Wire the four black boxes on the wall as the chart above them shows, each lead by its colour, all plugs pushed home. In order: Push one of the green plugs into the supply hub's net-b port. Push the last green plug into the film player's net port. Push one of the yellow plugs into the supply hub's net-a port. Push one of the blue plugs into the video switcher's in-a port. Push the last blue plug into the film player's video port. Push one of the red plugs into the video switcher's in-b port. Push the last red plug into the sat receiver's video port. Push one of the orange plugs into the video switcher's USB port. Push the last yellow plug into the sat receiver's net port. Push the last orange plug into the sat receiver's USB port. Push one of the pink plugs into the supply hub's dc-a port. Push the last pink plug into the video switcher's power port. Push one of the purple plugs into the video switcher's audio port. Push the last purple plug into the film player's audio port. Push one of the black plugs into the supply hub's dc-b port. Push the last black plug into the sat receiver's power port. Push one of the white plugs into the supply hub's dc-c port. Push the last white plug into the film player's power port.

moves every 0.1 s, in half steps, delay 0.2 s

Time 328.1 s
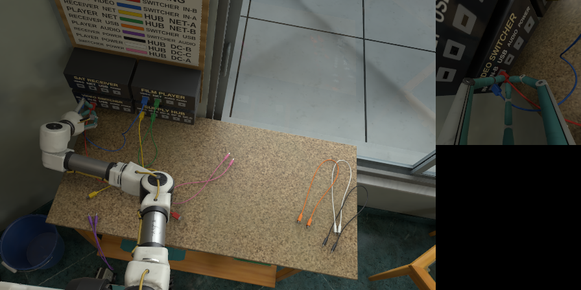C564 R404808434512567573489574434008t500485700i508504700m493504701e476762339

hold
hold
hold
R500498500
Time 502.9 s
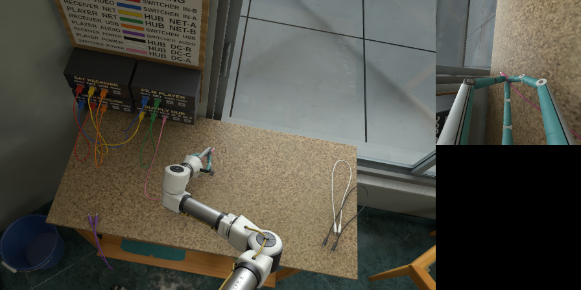C564 R515829401538568563451572451005t500487700i507501698m493501699e553763296

R390444481511482518500
R389448480512482516500
R386454480512482516500
R383460480514480518500
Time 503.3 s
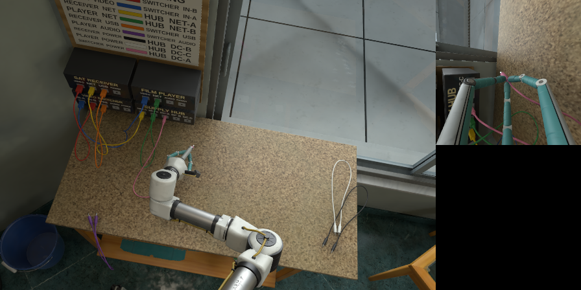C564 R495820398524567571449570450005t500487700i507501698m493501699e552762297

R383466480512480519500
R383472480512480519500e478514507
R381474479512480519500e475514510
R380478480512478519500
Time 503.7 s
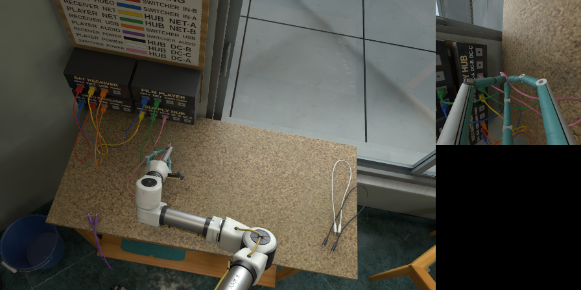C564 R474812395508563577447568450005t500487700i507501698m493501699e548765298

R380478480512478519500
R384480481514480518500
R392482488512482516500
R410488504511484515500
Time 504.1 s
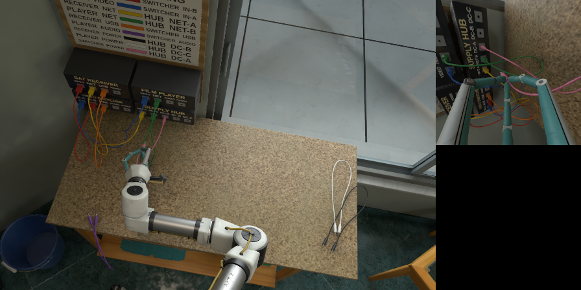C564 R452808392491558581446566448005t500487700i507501698m493501699e543768300

R433494523508488512500
R461502543
R480506555503496503500
R493508553501498501500
